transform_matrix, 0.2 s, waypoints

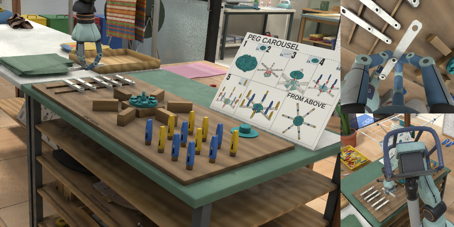R 416 13 958, 6 0 -100, 12 -99 0, 11, tips 0 -19 147, 7 8 143, -7 8 143. Base. Camera -285 -1265 1302, 61 72 -32, 78 -63 8
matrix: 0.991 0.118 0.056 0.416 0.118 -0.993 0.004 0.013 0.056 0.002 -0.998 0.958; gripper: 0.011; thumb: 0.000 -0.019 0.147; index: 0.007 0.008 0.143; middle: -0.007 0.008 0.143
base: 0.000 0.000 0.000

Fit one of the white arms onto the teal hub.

matrix: 0.970 -0.232 0.070 0.428 -0.233 -0.972 -0.001 -0.009 0.068 -0.015 -0.998 0.960; gripper: 0.000; thumb: 0.000 -0.006 0.141; index: 0.003 0.001 0.140; middle: -0.002 0.001 0.140
